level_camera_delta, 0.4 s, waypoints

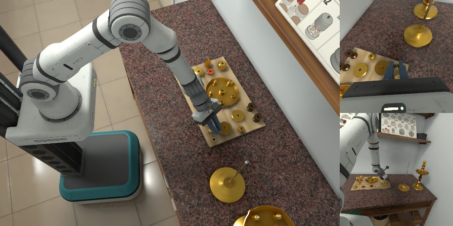R 170 969 410, 46 75 -47, -71 0 -71, 14. Base. Camera 1060, -2 89 45, 100 2 0

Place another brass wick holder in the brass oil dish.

R523471582500500500493 B500500500
